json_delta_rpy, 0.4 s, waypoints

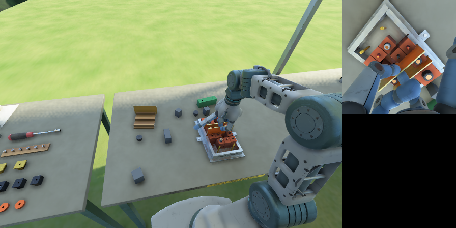R 429 -179 93, 3 0 -100, 100 -2 3, 0, tips 0 -10 157, 129 0 133, 0 7 157, 24 0 99. Base. Camera 19 147 651, 69 -14 -71, -20 -98 0

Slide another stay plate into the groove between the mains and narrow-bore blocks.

{"arm": {"position": {"x": -0.5, "y": -0.1, "z": -10.1}, "rotation": {"roll": 0.0, "pitch": 0.1, "yaw": 0.0}, "thumb": {"thumb_x": 0.0, "thumb_y": 6.5, "thumb_z": -3.7}, "index": {"index_x": -0.2, "index_y": 0.0, "index_z": -0.7}, "middle": {"middle_x": 0.0, "middle_y": -10.7, "middle_z": -6.0}, "ring": {"ring_x": -0.2, "ring_y": 0.0, "ring_z": 0.8}}}
